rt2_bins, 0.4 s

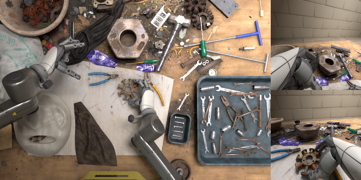R 628 -88 27, 24 53 -81, 91 -40 0, 72, tips 12 10 134, 27 97 136, 7 98 135, -11 45 63. L 734 111 230, -2 -63 -78, -100 3 0, 104, tips 9 10 133, 26 -112 135, 6 -113 135, -11 -43 72. Camera 586 -95 1058, 5 0 -100, 0 -100 0

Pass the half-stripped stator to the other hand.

0 136 128 169 127 128 131 116 128 128 127 128 128 128 128 128 128 128 129 126 124 103 116 128 128 128 0 128 128 128 128 128 128 128 128 128 128 128 128
